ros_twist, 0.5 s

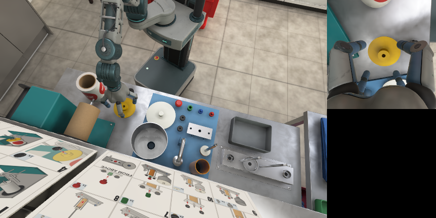R 624 138 64, 8 2 -100, -71 70 -4, 111, tips 0 -65 157, 66 0 157, 0 65 157, -65 0 157. Base. Camera 783 500 850, -31 -20 -93, -58 82 2

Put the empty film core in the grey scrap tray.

twist: {linear: {x: 0.039, y: -0.047, z: 0.201}, angular: {x: 0.18, y: -1.00, z: 0.36}}
gripper: {position: 0.110}
thumb: {thumb_x: 0.000, thumb_y: 0.000, thumb_z: 0.000}
index: {index_x: 0.000, index_y: 0.000, index_z: 0.000}
middle: {middle_x: 0.000, middle_y: 0.000, middle_z: 0.000}
ring: {ring_x: 0.000, ring_y: 0.000, ring_z: 0.000}
cmd_vel: {linear: {x: 0.000, y: 0.000}, angular: {z: 0.000}}
